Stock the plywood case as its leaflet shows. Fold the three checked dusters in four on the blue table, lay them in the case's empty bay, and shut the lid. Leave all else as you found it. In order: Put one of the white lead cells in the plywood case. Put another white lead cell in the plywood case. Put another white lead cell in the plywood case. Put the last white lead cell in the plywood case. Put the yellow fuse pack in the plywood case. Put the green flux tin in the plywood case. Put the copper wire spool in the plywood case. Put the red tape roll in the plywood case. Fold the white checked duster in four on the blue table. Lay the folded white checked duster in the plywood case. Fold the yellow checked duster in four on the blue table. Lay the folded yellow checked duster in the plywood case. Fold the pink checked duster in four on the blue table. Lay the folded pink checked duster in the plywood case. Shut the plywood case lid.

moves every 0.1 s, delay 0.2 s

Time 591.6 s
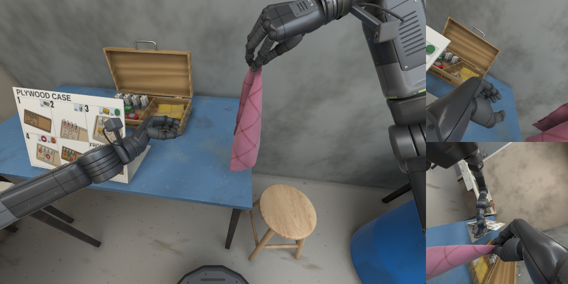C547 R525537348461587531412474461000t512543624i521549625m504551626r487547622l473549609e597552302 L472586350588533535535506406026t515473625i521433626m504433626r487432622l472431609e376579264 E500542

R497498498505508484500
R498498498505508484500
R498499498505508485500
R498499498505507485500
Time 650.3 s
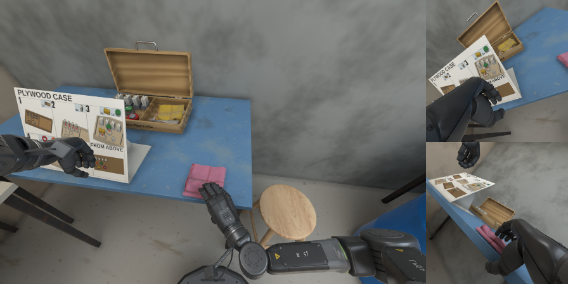C546 R495636315463567564467426558062t515508624i521585625m504585625r487585622l472588610e599608271 L415593317500600500508500400017t515469624i521438625m504437625r487437621l472435609e363550235 E500542

R501507501
R500506500
R500505500
R501505500
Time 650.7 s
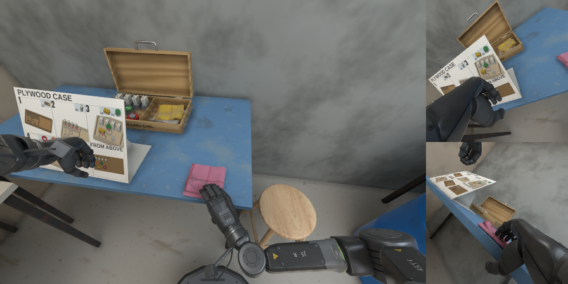C546 R495640316463567565467426558062t515508624i521585625m504585625r487585622l472588610e599609270 L415593317500600500508500400017t515469624i521438625m504437625r487437621l472435609e363550235 E500542

hold
hold
hold
R500501497i500498500
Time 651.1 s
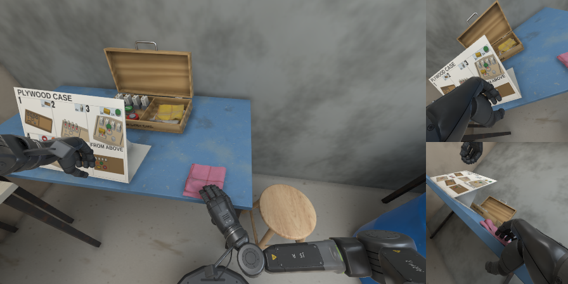C546 R495641316463567565467425558063t515508624i521586625m504586625r487585622l472588610e599609270 L415593317500600500508500400017t515469624i521438625m504437625r487437621l472435609e363550235 E500542

R500501494m500499500
R500501492m500498500
R500501492
R499501492i500497500
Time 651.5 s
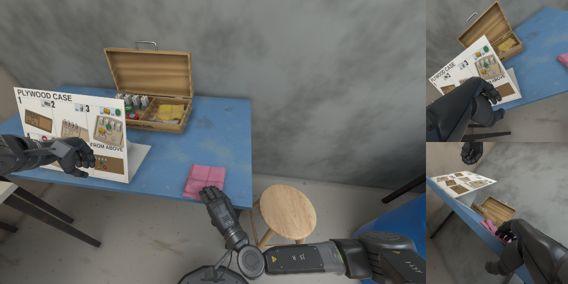C546 R495641314463567565467425558064t515508624i521587625m504587625r487585622l472588610e598610269 L415593317500600500508500400017t515469624i521438625m504437625r487437621l472435609e363550235 E500542

R499501492m501497500
R499501491i500496500
R500501491e499501500
R500501491m500496500
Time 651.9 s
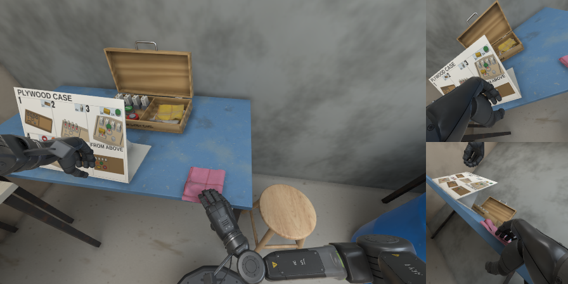C546 R494641312463567565467425558064t515508624i521587625m504587625r487585622l472588610e598611268 L415593317500600500508500400017t515469624i521438625m504437625r487437621l472435609e363550235 E500542

R500501493i501496500
R500501495
hold
R500501499m500496500
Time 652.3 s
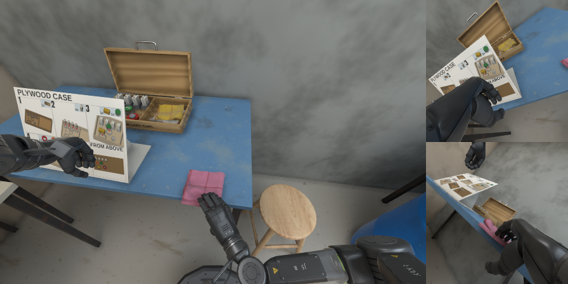C546 R494641308463566565467425558063t515508624i521586625m504586625r487585622l472588610e598611268 L415593317500600500508500400017t515469624i521438625m504437625r487437621l472435609e363550235 E500542

hold
Ri499497501
Rm500496500
hold
R501501498
R501500497i500498500
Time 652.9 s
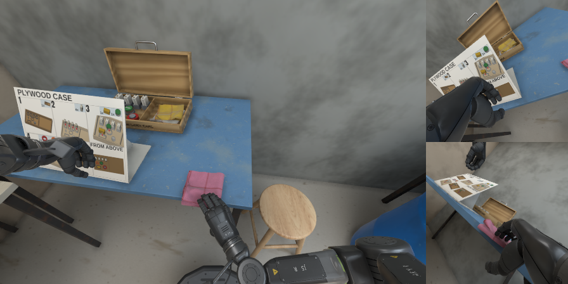C546 R494641308463566565467425558062t515508624i521584626m504586625r487585622l472588610e598611267 L415593317500600500508500400017t515469624i521438625m504437625r487437621l472435609e363550235 E500542

R501497497
R500495501i500499499m500496499
R500494506i500501499
R499494510i500502500m500499500
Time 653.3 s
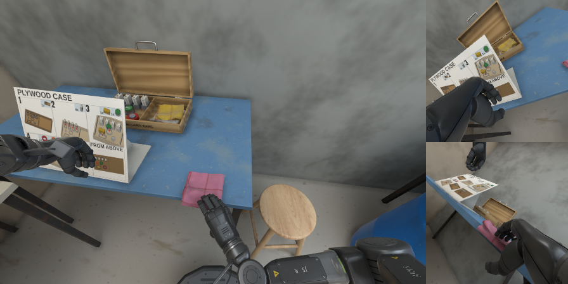C546 R494641307463567565467426558060t515508624i521583626m504584625r487585622l472588610e598612267 L415593317500600500508500400017t515469624i521438625m504437625r487437621l472435609e363550235 E500542

R499495512i500502500m500502500
R499496511m500503500
R500498507m500503500
hold
